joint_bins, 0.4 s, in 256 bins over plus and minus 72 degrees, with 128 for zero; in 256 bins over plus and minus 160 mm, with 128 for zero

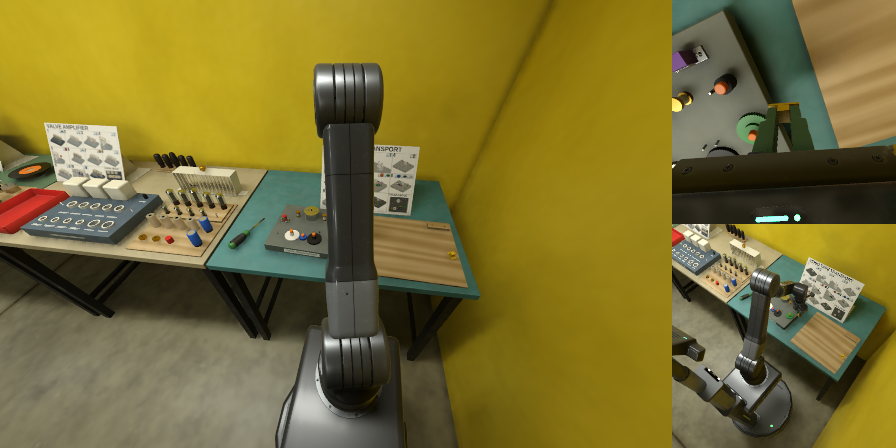R joints -12 39 89 -1 51 32, 549 37 938, 0 -1 -100, -33 -94 1, 13. Torso joints 481. Base. Head 8 43. Camera -87 12 1527, 72 10 -69, 14 -99 0

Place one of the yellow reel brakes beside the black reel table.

109 126 127 129 131 128 0 128 128 128 128 128 128
